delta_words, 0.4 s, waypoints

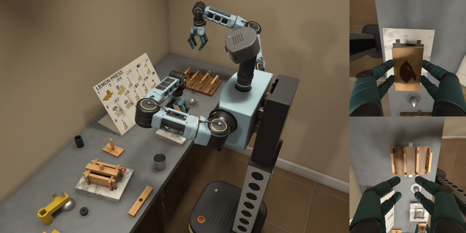R 124 828 1539, 0 100 0, 87 0 -49, 28, tips 19 -22 131, 19 22 131, -19 22 131, -19 -21 131. L -2 985 1112, -1 100 -1, -88 0 48, 50, tips 19 32 130, 19 -33 131, -19 -33 131, -19 33 131. Base. Camera 1113, -1 67 74, 100 1 0

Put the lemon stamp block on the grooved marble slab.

R left 1 near 1 cw 1 open 1t500500500i500500500m500500500r500500500 L right 7 down 64 away 14 cw 1 close 15t500485497i500526493m500526493r500475493 B500500500
